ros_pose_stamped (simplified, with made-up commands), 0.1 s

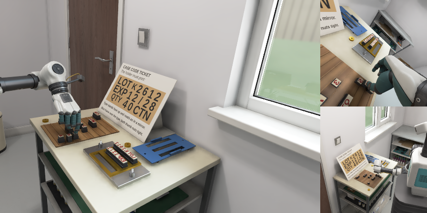R 346 -468 67, 0 0 -100, -24 -97 0, 21, tips 15 22 124, 16 72 126, 7 43 74, -10 40 66, -21 39 60. Base. Camera -184 -1095 458, 85 42 -33, 48 -87 11
pose: {position: {x: 0.3463, y: -0.4676, z: 0.0669}, orientation: {x: 0.993, y: -0.119, z: 0.002, w: 0.001}}
gripper: {position: 0.0207}
thumb: {thumb_x: 0.0153, thumb_y: 0.0220, thumb_z: 0.1242}
index: {index_x: 0.0155, index_y: 0.0720, index_z: 0.1256}
middle: {middle_x: 0.0065, middle_y: 0.0434, middle_z: 0.0741}
ring: {ring_x: -0.0098, ring_y: 0.0399, ring_z: 0.0663}
little: {little_x: -0.0212, little_y: 0.0389, little_z: 0.0597}
base: {forward: 0.0000, left: 0.0000, turn_left: 0.000}

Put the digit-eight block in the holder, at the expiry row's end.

pose: {position: {x: 0.3454, y: -0.4503, z: 0.0584}, orientation: {x: 0.986, y: -0.166, z: 0.002, w: 0.000}}
thumb: {thumb_x: 0.0154, thumb_y: 0.0220, thumb_z: 0.1242}
index: {index_x: 0.0155, index_y: 0.0725, index_z: 0.1255}
middle: {middle_x: 0.0065, middle_y: 0.0434, middle_z: 0.0737}
ring: {ring_x: -0.0098, ring_y: 0.0400, ring_z: 0.0656}
little: {little_x: -0.0210, little_y: 0.0388, little_z: 0.0597}
